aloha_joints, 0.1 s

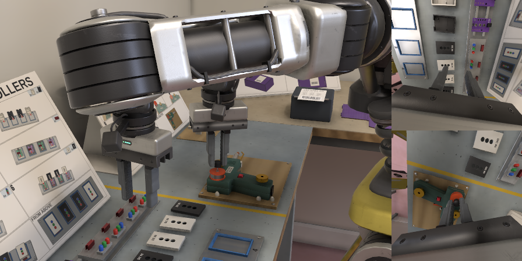R joints 62 7 -83 102 -117 98 136, 325 48 80, 0 0 -100, 70 72 0, 15. L joints 93 73 -112 127 79 -74 150, 329 286 101, 0 0 -100, 100 10 0, 41. Torso joints 419. Base. Camera -163 810 495, 54 -76 -36, -82 -58 -1
[1.630, 1.273, -1.958, 2.210, 1.385, -1.298, 2.626, 0.37, 1.087, 0.124, -1.455, 1.785, -2.036, 1.710, 2.371, 0.13, 0.419, 0.000, 0.000, 0.000]

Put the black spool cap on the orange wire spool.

[1.630, 1.273, -1.958, 2.210, 1.386, -1.298, 2.626, 0.37, 1.085, 0.126, -1.458, 1.781, -2.039, 1.705, 2.366, 0.08, 0.419, 0.000, 0.000, 0.000]
